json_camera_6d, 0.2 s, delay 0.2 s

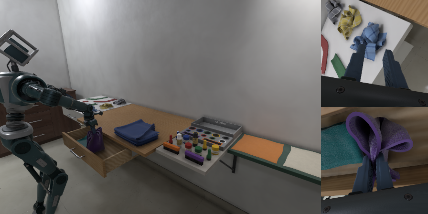R -502 185 1265, 3 86 52, 74 33 -59, 8. L -912 -81 1708, 67 42 61, -18 89 -41, 29. Base. Camera 1403, -1 -96 -29
{"right": {"position": [-0.502, 0.185, 1.265], "rotation": [0.673, -0.398, 0.624, 0.739, 0.329, -0.587], "gripper": 0.008}, "left": {"position": [-0.912, -0.081, 1.708], "rotation": [0.718, -0.167, -0.675, -0.180, 0.893, -0.412], "gripper": 0.029}, "base": [0.000, 0.000, 0.000]}

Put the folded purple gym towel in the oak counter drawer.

{"right": {"position": [-0.481, 0.218, 1.256], "rotation": [0.681, -0.399, 0.614, 0.732, 0.388, -0.560], "gripper": 0.004}, "left": {"position": [-0.912, -0.081, 1.708], "rotation": [0.718, -0.166, -0.675, -0.180, 0.893, -0.412], "gripper": 0.029}, "base": [0.000, 0.000, 0.000]}
